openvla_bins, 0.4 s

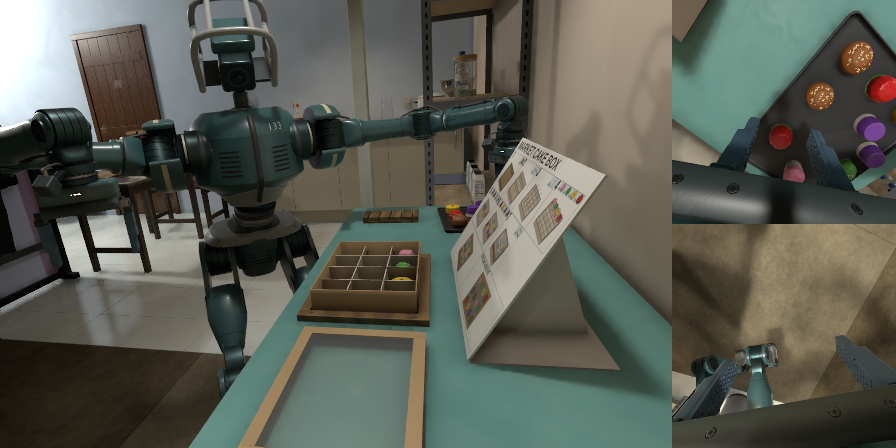R -412 49 687, 9 95 29, -93 19 -31, 110. L 456 -87 1055, 9 95 30, -32 -25 91, 54. Base. Camera 373, -9 -95 -29

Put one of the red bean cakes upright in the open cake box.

128 128 128 128 128 128 255 162 145 151 129 133 129 125 128 128 128
